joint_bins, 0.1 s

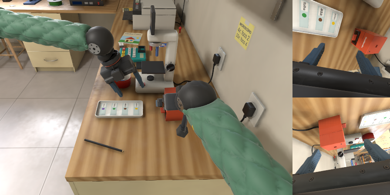R joints 83 41 -83 102 -107 47 -164, 883 -33 155, 48 55 -68, -76 65 0, 110. L joints 97 46 -97 106 84 -62 -69, 836 139 148, 33 -28 -90, 68 -59 43, 80. Torso joints 542. Camera 451 -296 583, 57 52 -64, 69 -73 2

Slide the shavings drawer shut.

129 128 128 130 127 129 131 255 128 128 128 128 128 128 128 186 128
